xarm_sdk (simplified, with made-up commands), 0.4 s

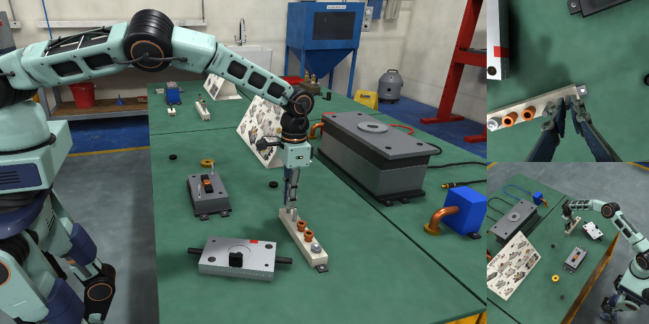R 681 -122 67, 1 0 -100, 5 100 0, 11. Base. Camera 361 -832 552, 23 87 -43, 97 -25 0
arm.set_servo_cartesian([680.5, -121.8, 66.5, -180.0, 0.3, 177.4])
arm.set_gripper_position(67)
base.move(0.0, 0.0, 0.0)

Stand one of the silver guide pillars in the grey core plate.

arm.set_servo_cartesian([680.5, -121.8, 71.5, -180.0, 0.3, 177.4])
arm.set_gripper_position(0)
base.move(0.0, -0.1, 0.0)
